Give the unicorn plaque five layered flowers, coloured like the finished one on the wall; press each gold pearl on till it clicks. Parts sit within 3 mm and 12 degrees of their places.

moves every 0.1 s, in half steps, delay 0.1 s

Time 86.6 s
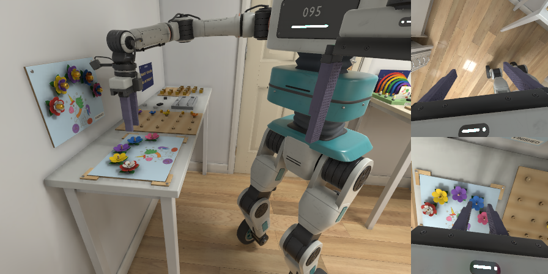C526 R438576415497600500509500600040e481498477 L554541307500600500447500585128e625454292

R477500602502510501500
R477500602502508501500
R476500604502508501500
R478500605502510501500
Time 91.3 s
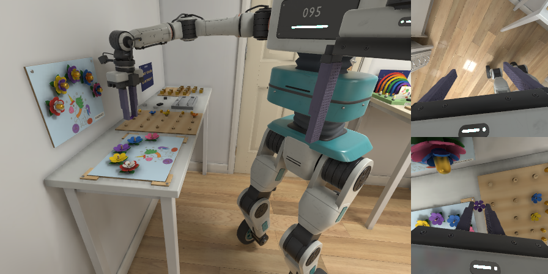C526 R431576430496600502542500591030e483497486 L554541307500600500447500585128e625454292

R515500395500508500500
R513500394499508502500
R513500394499508502500
R515500395500508500500
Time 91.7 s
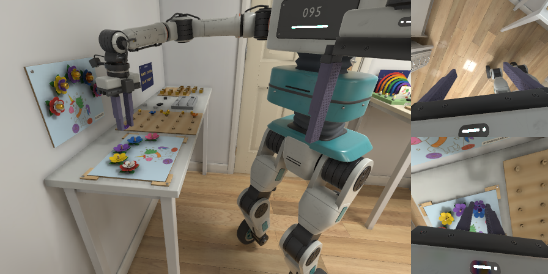C526 R434576404495600503549500587030e479499464 L554541307500600500447500585128e625454292

R517502397500508500500
R516508398497508501500
R512516408497508501500
R508524439
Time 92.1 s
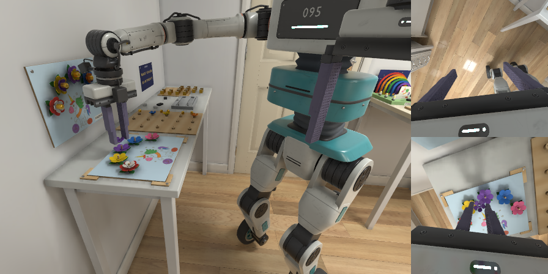C526 R438578382496600503554500584030e481501442 L554541307500600500447500585128e625454292

R504526467
R500516488
hold
hold
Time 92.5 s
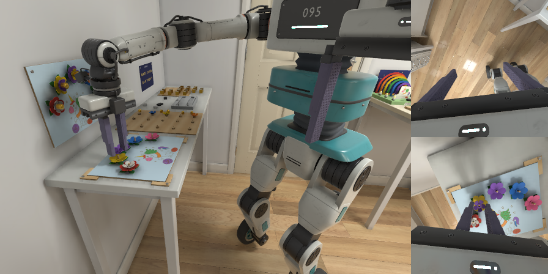C526 R438582377496600503555500584030e483503437 L554541307500600500447500585128e625454292

R500504500
R500510500
R500514500
R500514500
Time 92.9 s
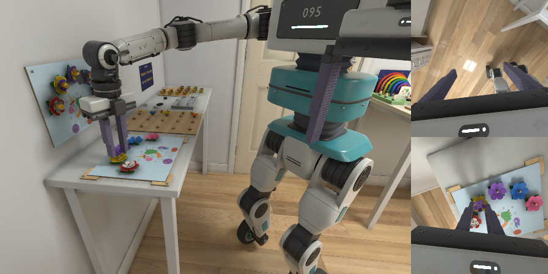C526 R438583377496600502554500584030e483503437 L554541307500600500447500585128e625454292

R500512500
R499512502500500500509
R499508502
hold
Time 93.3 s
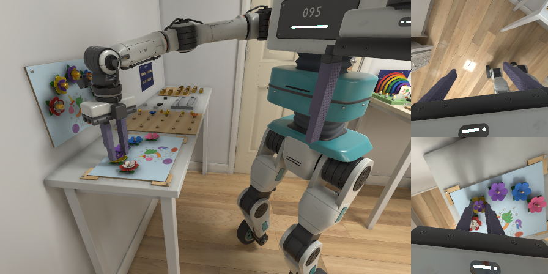C526 R438586378496600502554500584030e484505436 L554541307500600500447500585128e625454292

hold
R500498500
R500484500
R501468506
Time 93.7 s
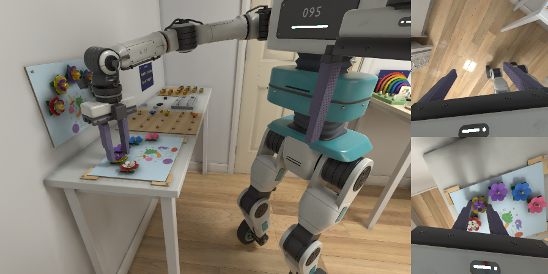C526 R438586378496600503554500584039e484505436 L554541307500600500447500585128e625454292

R506458535500494500500
R513456565500488500500
R515472588499484497500
R517490599499482497500
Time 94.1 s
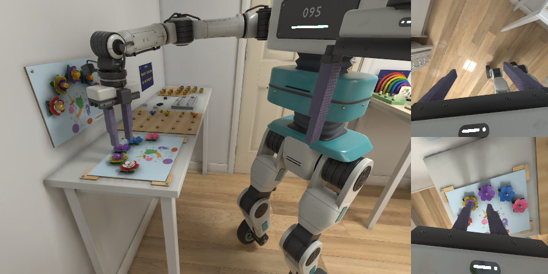C526 R440576390496600502548501588039e479499454 L554541307500600500447500585128e625454292

R519500603499482497500
R521500604502482497500e508488603
R521500604502482497500
R519500603499482497500
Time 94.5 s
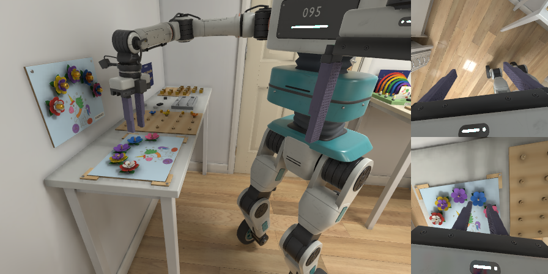C526 R445576413496600501535500594039e481497478 L554541307500600500447500585128e625454292

R518502605499482497500
R518502605502484497500
R519500603502484497500
R521500601500482496500
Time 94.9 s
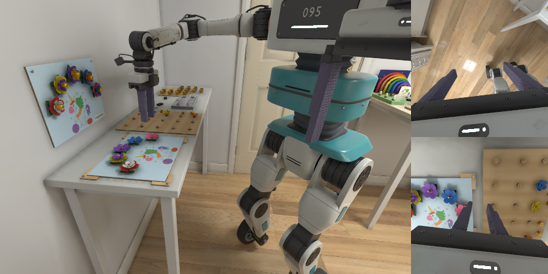C526 R449576433497600501524500597039e486497494 L554541307500600500447500585128e625454292

R519500603499482497500
R518500602501482498500
R519500600501482498500
R519504600499484497500
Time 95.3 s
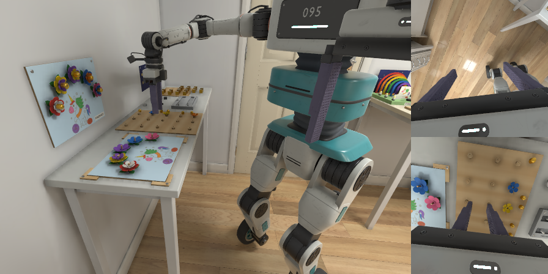C526 R453576458499600500508500600039e501495515 L554541307500600500447500585128e625454292

R518512597499484497500
R518522587501486498500
R511530557501492498500
R504530527
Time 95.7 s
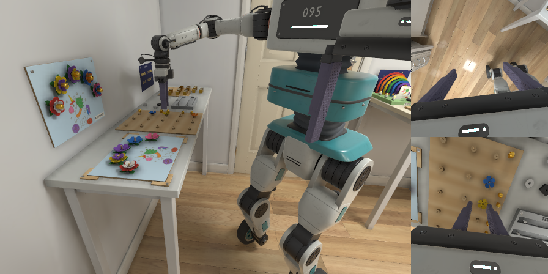C526 R457581476500600499499501600039e512494524 L554541307500600500447500585128e625454292

R502520508
R499506502502500501500
hold
hold
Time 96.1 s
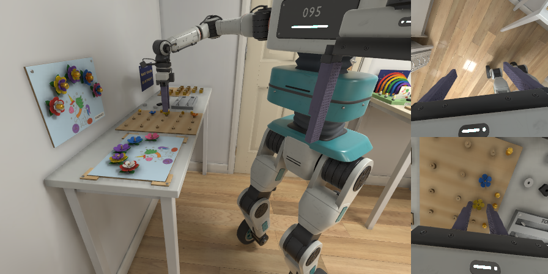C526 R457583477500600500499500600039e512494524 L554541307500600500447500585128e625454292

hold
R499512497
R499522497
R501522498
R501514498
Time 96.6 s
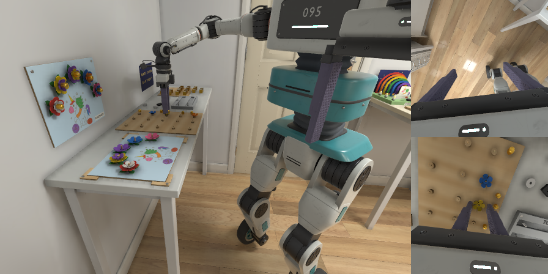C526 R457586477500600500499500600039e511495523 L554541307500600500447500585128e625454292

R500508500
hold
hold
R500500500500500500497
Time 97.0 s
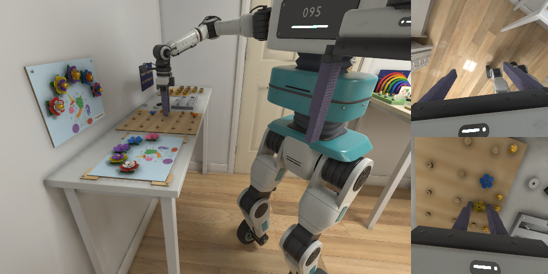C526 R457588477500600500499500600039e510495523 L554541307500600500447500585128e625454292

hold
R500500500500500500496
hold
R500500500500500500497
hold
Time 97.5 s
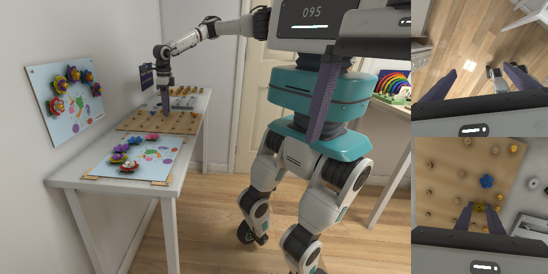C526 R457588477500600500499500600033e510495523 L554541307500600500447500585128e625454292

R500500500500500500497
hold
R500496500
R500484500
R499470494500502500500
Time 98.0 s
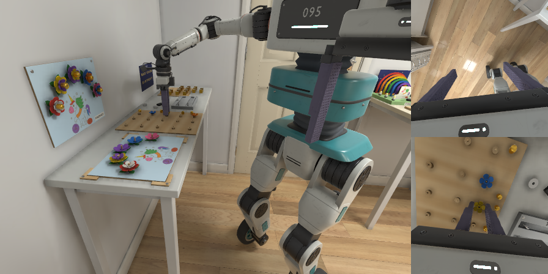C526 R457587477500600500499500600031e510495523 L554541307500600500447500585128e625454292

R492456471500508500497
R485448445500512500496
R480464423500516500508
R476484408500520500500e439504447
